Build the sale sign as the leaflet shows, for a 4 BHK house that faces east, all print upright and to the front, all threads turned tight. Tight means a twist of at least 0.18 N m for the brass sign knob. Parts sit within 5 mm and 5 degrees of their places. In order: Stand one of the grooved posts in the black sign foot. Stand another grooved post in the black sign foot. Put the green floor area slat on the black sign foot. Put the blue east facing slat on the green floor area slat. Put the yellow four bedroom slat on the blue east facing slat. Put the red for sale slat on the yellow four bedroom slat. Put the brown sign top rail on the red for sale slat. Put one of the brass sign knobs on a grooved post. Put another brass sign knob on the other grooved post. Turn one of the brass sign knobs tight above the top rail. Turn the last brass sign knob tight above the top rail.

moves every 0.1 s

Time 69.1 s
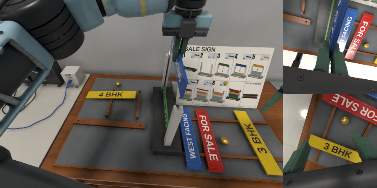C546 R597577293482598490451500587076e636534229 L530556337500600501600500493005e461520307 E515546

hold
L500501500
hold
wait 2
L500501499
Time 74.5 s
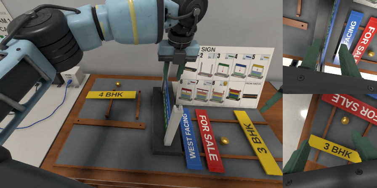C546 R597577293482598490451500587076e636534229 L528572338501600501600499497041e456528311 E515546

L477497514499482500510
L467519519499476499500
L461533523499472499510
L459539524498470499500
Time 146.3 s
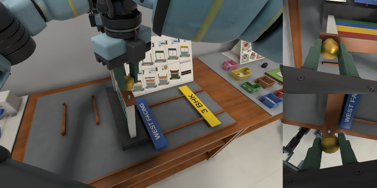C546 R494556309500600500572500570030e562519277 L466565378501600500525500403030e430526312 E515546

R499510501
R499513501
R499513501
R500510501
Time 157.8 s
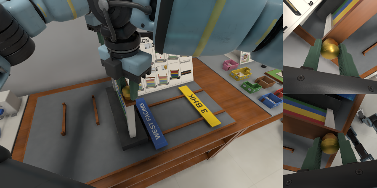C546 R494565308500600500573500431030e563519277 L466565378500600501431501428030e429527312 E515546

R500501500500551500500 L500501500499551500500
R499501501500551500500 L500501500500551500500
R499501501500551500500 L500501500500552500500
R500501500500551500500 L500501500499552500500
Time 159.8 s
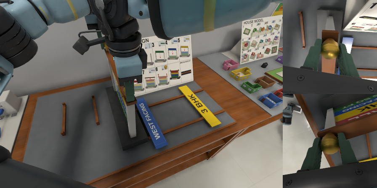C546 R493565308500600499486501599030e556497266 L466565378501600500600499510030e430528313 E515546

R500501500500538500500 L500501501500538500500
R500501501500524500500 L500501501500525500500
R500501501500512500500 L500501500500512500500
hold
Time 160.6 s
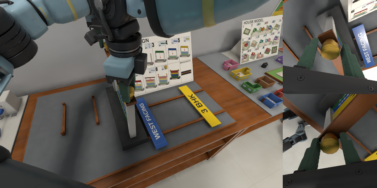C546 R493565308499600500526501596042e554494264 L466566378501600500595500469042e430529313 E515546

hold
R500499500500498500500 L500499500500499500500
R500499500500492500500 L500499500500492500500
R500500500500483500500 L500500500500483500500
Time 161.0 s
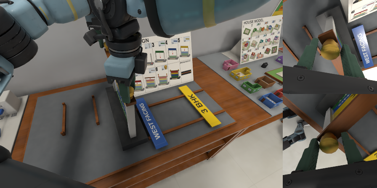C546 R493565308499600500521500598042e555494264 L466566378501600500597499474042e430528313 E515546

R500501500500469499500 L500500500500468500500
R500500500500456499500 L500500500500456500500
R500500500499450500500 L500500500500450500500
R500500500499450500500 L500500500500449500500
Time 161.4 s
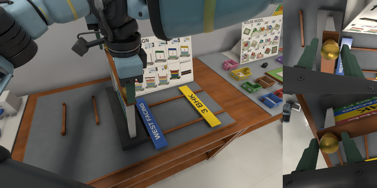C546 R494565308500600499463501593042e558499268 L466566378500600500595500532042e430528313 E515546

R500500500500450500500e505509506 L500500500500449500500
R499500500500449500500 L500500500500448500500
R499500500500449500500 L500500500500448500500
R500501500500449500500 L500501500500449500500
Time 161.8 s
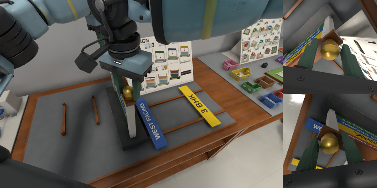C546 R493565308500600500409501542042e560504271 L466566378500600500545500589042e430529313 E515546

R500500500500449500500 L500501500500449500500e499496499
R500500500500449500500 L500500500500448500500
R500500500500450500500 L500499500501448500500
R500501500500450500500 L501501500500449500500
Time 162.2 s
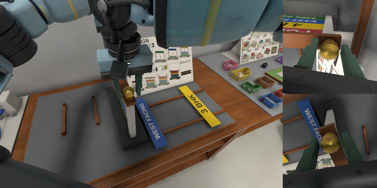C546 R494565309500600500405500468042e562509273 L466566378500600500470500595042e430528313 E515546

R499500500500449500500 L500501500500449500500
R499500500500449500500 L500500500500449500500
R500500500500450500500 L500500500500449500500
R500500500500450500500 L500500500500449500500
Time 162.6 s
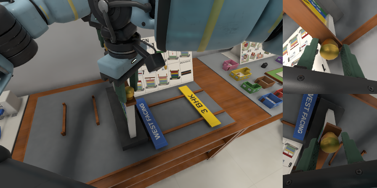C546 R493565309500600501453500411042e563514275 L466566378500600500412500548042e430528313 E515546

R500500500500449499500 L500500500500448500500
R500500500500449499500e500506502 L500500500500448500500
R500500500499449500500 L500500499500449500500
R500500500499449500500 L500500499501449500500
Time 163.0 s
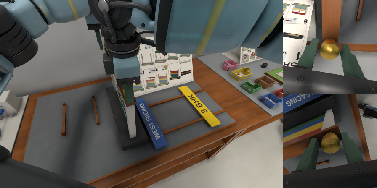C546 R494565309500600500528500404042e563518277 L466566378500600500404500473042e430528313 E515546

R500501500500450500500 L500500500500449500500
R499500500500449500500 L500500501500448500500
R500500500500449500500 L500500500500448500500
R500500500500449500500 L500500500500449500500
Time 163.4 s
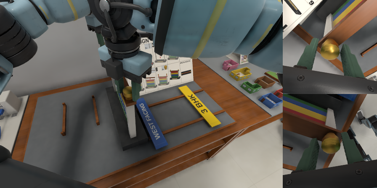C546 R494565309499600500586500450042e563522278 L466566378500600500450500414042e430528312 E515546

R500500499500450500500 L500500500500449500500
R500500500500452500500 L500500500500451500500
R500500500500463500500 L500500500500462500500
R499500500500476500460 L500500500500476500460
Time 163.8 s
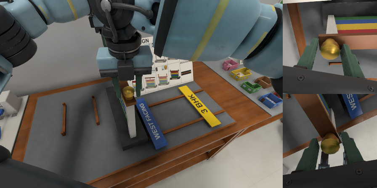C546 R494565309499600500599501514042e563525279 L466566378500600500516500401042e430528312 E515546

R499500500500488499460 L500500500500488500460
R500500500500496499462 L500500500500496500468
hold
R501501500500502500500 L500500500500502500500
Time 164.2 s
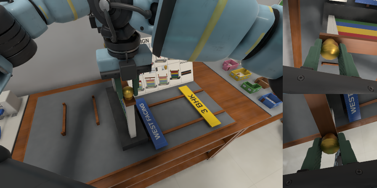C546 R493565309500600500597501525030e563525279 L466566378500600500526500404030e430528312 E515546

R501501500500508500500 L500500500500508500500
R500501500500517500500 L500501500500517500500
R500501500500532500500e501493498 L500501500500532500500
R500501500500544500500 L500501500500545500500
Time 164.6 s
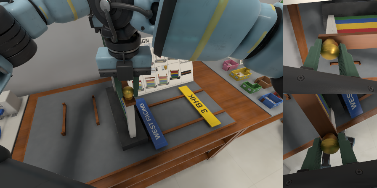C546 R493565309499600500600501499030e563523278 L466566378500600500500500400030e430528313 E515546

R500501500500549500500 L500501500500550500500
R500501500500550500500 L500501500500551500500
R500501500500551500500 L500501500500551500500
R500501500500551500500 L500501500500552500500
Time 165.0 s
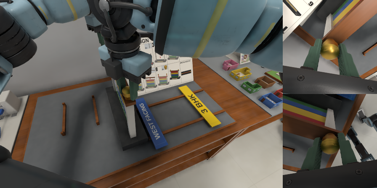C546 R494565308500600500572501431030e563520278 L466566378501600500431501427030e430528313 E515546

R500501500500551500500e500491497 L500501500500552500500
R500501500500551500500 L500501500500552501500
R500501500500551501500 L500501500500552501500
R500501500500551501500 L499501500500551501500
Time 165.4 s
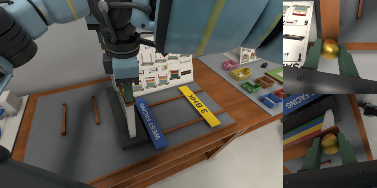C546 R494565308500600501505501400030e563517276 L466566378500600500400501497030e430528313 E515546

R500501501500551500500e499490496 L499501500500551501500
R499501501500551500500 L499501501500551501500
R500501501500551500500 L499500501500552501500
R500501500500551500500 L500500501500552501500
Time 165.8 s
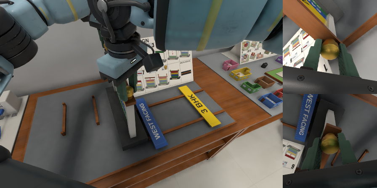C546 R494565309500600500434500425030e562513275 L466566378501600500426500567030e430529313 E515546

R500501500500551501500e498488495 L500500500500551501500
R500501500500551500500 L500500500500551501500
R500501501500551500500 L499500500500552500500
R500501501500551500500 L499500501500552500500
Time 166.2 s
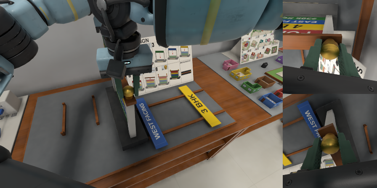C546 R494565308500600499400500491030e561508273 L466566378501600500494500600030e430529313 E515546

R500501500501551500500 L500500501500551500500
R500501500501551500500 L500500500501551501500
R500501501501550500500 L500500500501552500500
R500501501500551500500e493486492 L500500501500552500500
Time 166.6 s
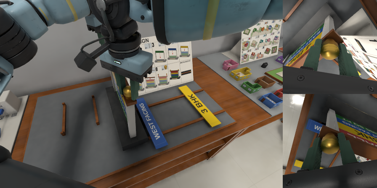C546 R493565308500600499422500562030e560503270 L466566378500600500565499576030e429529313 E515546

R500501501500551500500 L500500501500551500500
R501501501501551500500 L500500500500552500500
R501501501501551499500 L500500500500552500500
R500501501501549499500 L500500500500549500500
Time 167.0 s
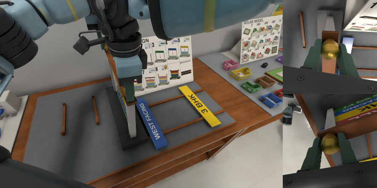C546 R493565308500600499487501599030e557497267 L466566378500600500600500509030e429529313 E515546

R500501501501537500500 L500500500500538500500
R501501500501524500500 L500500500500524500500
R500501500501512500500 L501500501500512500500
R500501501
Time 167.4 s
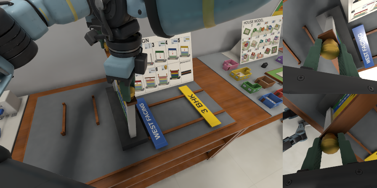C546 R493565308499600499527501596030e555494265 L466566378500600500595500469030e430529313 E515546

L500500500
hold
hold
R500501501501500500512 L500500500500500500512
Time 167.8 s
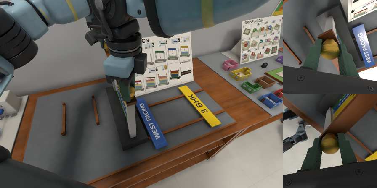C546 R493565308500600499527501596030e555495265 L466566378501600500595500469030e429529313 E515546

hold
hold
hold
hold
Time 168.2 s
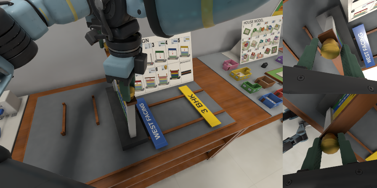C546 R493565308500600499528501596033e554495265 L466566378501600500595500469042e429529313 E515546

hold
R500500500500498500500 L500500500500499500500
R500499499500492500500 L500500500500492500500
R500500500500483500500 L500500500500483500500e499497499
